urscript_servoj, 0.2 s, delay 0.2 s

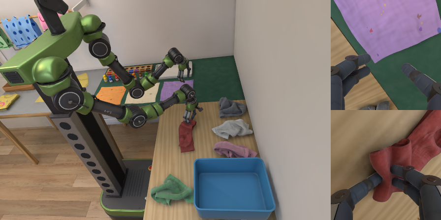R joints -37 34 59 6 -75 162, 539 122 26, -22 -30 -93, -54 -76 37, 13, tips 0 -14 144, 12 15 146, -12 16 146. L joints 22 13 112 -21 -90 -152, 516 435 151, 0 0 -100, 56 83 0, 49, tips 0 34 145, 12 -32 147, -12 -33 147. Torso joints 628. Base. Camera 651 -893 1062, -18 73 -66, 98 9 -17
servoj([-0.6496, 0.5968, 1.0250, 0.0982, -1.3117, 2.8333]) # right
rq_move(229) # right
set_thumb([0.000, -0.014, 0.144]) # right
set_index([0.012, 0.015, 0.146]) # right
set_middle([-0.012, 0.016, 0.146]) # right
servoj([0.3761, 0.2214, 1.9523, -0.3679, -1.5666, -2.6545]) # left
rq_move(155) # left
set_thumb([0.000, 0.034, 0.145]) # left
set_index([0.012, -0.032, 0.147]) # left
set_middle([-0.012, -0.033, 0.147]) # left
set_torso([0.628])
set_base([0.000, 0.000, 0.0000])

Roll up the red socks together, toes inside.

servoj([-0.6768, 0.5903, 1.0469, 0.1304, -1.2521, 2.8167]) # right
rq_move(235) # right
set_index([0.012, 0.014, 0.145]) # right
set_middle([-0.012, 0.014, 0.145]) # right
rq_move(154) # left
set_index([0.012, -0.033, 0.147]) # left
set_middle([-0.012, -0.032, 0.147]) # left
set_base([0.000, 0.000, 0.0005])
